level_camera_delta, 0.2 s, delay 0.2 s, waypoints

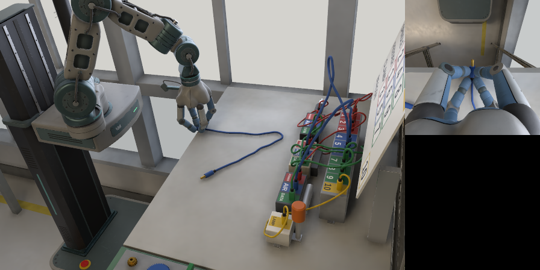R -103 756 1088, 2 100 -1, 92 -2 39, 15, tips 0 -19 157, 17 0 157, 0 15 157, -17 0 156. Base. Camera 1634, -7 59 81, 99 12 0

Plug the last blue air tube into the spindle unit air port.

R494503502489500473499t500500500i500500500m500499500r501500500 B500500500
